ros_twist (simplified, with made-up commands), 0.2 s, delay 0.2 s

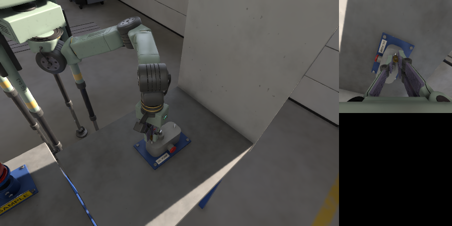R 779 -51 949, 0 0 -100, -99 -13 0, 11. Base. Camera 1012 -367 1501, -32 59 -74, 83 55 7

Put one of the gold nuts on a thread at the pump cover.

twist: {linear: {x: 0.002, y: -0.003, z: -0.013}, angular: {x: 0.00, y: 0.00, z: 0.00}}
gripper: {position: 0.001}
cmd_vel: {linear: {x: 0.000, y: 0.000}, angular: {z: 0.00}}
